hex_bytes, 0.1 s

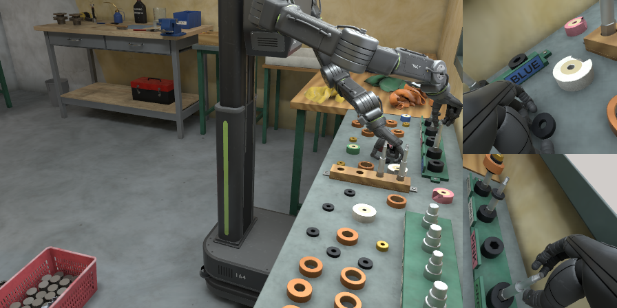R 660 435 1126, 5 100 0, 95 -5 31, 26, tips 13 20 104, 21 60 105, 5 58 105, -8 35 51, -19 34 46. L 501 565 1112, -10 98 -19, -88 0 47, 26, tips 13 -13 90, 13 -66 91, 5 -37 62, -9 -34 55, -18 -33 50. Base. Camera 563, 0 43 90, 100 0 0

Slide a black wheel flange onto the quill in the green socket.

8058077A9800800800ABA8008008007F38038008008008008008008007F68107F8800800800800800800AB5800800800800800800800800800800800800800800800800800800
